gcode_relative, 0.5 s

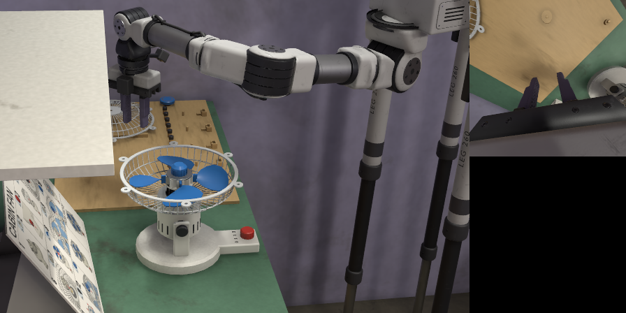R 721 -287 175, -1 1 -100, -51 86 1, 36. Base. Camera 1358 1205 930, -46 -76 -46, -87 50 4

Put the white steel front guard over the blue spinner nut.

G91 G1 X-13.6 Y-119.5 Z-58.9 A0.1 B-0.3 C22.6 S32.8
